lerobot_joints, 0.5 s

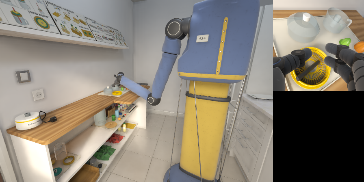R joints 1 12 95 102 44 -54 47, -147 -1033 981, -44 -68 -58, -90 32 30, 26, tips 0 -25 177, 15 23 178, -15 23 178. Torso joints 910. Base. Camera 1051 51 1328, -81 -52 -26, -54 84 0
{"j1.pos": 0.8, "j2.pos": 12.4, "j3.pos": 94.7, "j4.pos": 101.9, "j5.pos": 43.7, "j6.pos": -54.3, "j7.pos": 46.6, "grip.pos": 17, "thumb_x.pos": 0.0, "thumb_y.pos": -25.1, "thumb_z.pos": 176.9, "index_x.pos": 15.2, "index_y.pos": 23.1, "index_z.pos": 178.3, "middle_x.pos": -15.2, "middle_y.pos": 23.1, "middle_z.pos": 178.0, "t1.pos": 910.4, "forward.pos": 0.0, "left.pos": 0.0, "turn_left.pos": 0.0}

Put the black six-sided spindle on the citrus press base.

{"j1.pos": -8.7, "j2.pos": 18.0, "j3.pos": 96.1, "j4.pos": 98.5, "j5.pos": 39.2, "j6.pos": -85.4, "j7.pos": 26.6, "grip.pos": 17, "thumb_x.pos": 0.0, "thumb_y.pos": -25.2, "thumb_z.pos": 176.9, "index_x.pos": 15.2, "index_y.pos": 23.3, "index_z.pos": 178.5, "middle_x.pos": -15.2, "middle_y.pos": 23.6, "middle_z.pos": 178.6, "t1.pos": 910.5, "forward.pos": 0.0, "left.pos": 0.0, "turn_left.pos": 0.0}
